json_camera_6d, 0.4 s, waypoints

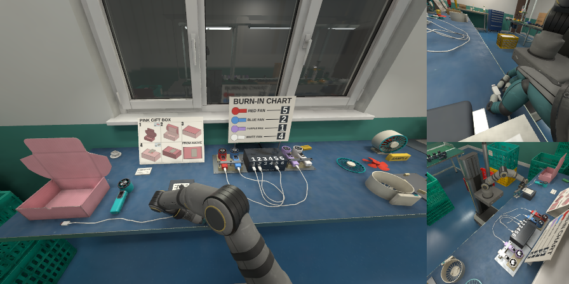R -44 333 636, 36 46 82, 78 33 -53, 10, tips 15 23 90, 14 55 91, 6 37 62. Base. Camera 617, 0 -85 -53
{"arm": {"position": [-0.044, 0.333, 0.636], "rotation": [0.509, -0.826, 0.241, 0.784, 0.329, -0.527], "gripper": 0.010, "thumb": [0.015, 0.023, 0.090], "index": [0.014, 0.055, 0.091], "middle": [0.006, 0.037, 0.062]}, "base": [0.000, 0.000, 0.000]}

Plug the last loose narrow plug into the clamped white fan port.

{"arm": {"position": [-0.045, 0.333, 0.636], "rotation": [0.510, -0.825, 0.244, 0.784, 0.330, -0.526], "gripper": 0.005, "thumb": [0.015, 0.026, 0.089], "index": [0.016, 0.050, 0.090], "middle": [0.006, 0.037, 0.057]}, "base": [0.000, 0.000, 0.000]}
